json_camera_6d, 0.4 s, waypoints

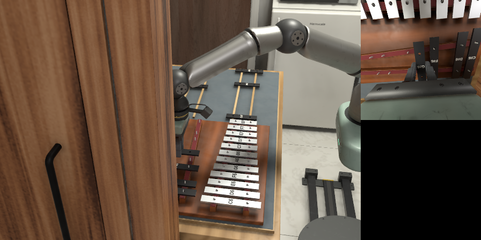R -5 89 1310, 3 85 53, -21 53 -82, 24. Base. Camera 1714, -3 -85 -53
{"arm": {"position": [-0.005, 0.089, 1.310], "rotation": [0.978, 0.084, -0.192, -0.207, 0.528, -0.824], "gripper": 0.024}, "base": [0.000, 0.000, 0.000]}

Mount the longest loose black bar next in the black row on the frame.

{"arm": {"position": [-0.005, 0.094, 1.311], "rotation": [0.977, 0.091, -0.191, -0.211, 0.527, -0.824], "gripper": 0.021}, "base": [0.000, 0.000, 0.000]}
